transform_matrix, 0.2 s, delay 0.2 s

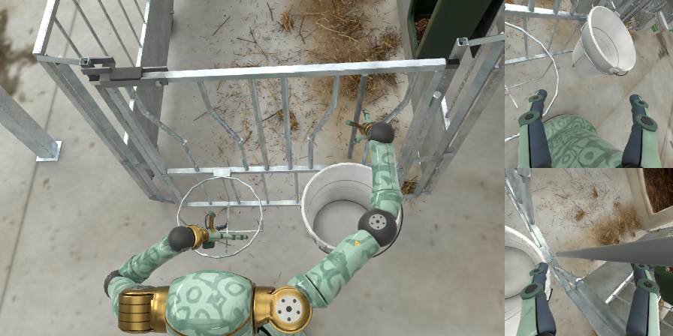R 643 -371 680, 62 19 -76, 77 -34 54, 83, tips 0 -50 96, 0 49 97. L 352 -9 609, 31 -70 -64, -49 -69 52, 83, tips 0 50 96, 0 -49 97. Camera -54 -198 1847, 44 10 -89, 2 -99 -10
right matrix: 0.152 0.774 0.615 0.643 0.922 -0.335 0.193 -0.371 0.355 0.538 -0.765 0.680; gripper: 0.083; thumb: 0.000 -0.050 0.096; index: 0.000 0.049 0.097
left matrix: 0.811 -0.495 0.313 0.352 -0.151 -0.693 -0.705 -0.009 0.566 0.524 -0.637 0.609; gripper: 0.083; thumb: 0.000 0.050 0.096; index: 0.000 -0.049 0.097

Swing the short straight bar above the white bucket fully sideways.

right matrix: 0.040 0.782 0.622 0.642 0.937 -0.245 0.247 -0.326 0.346 0.574 -0.743 0.660
left matrix: 0.811 -0.495 0.313 0.352 -0.151 -0.693 -0.705 -0.009 0.566 0.524 -0.636 0.609
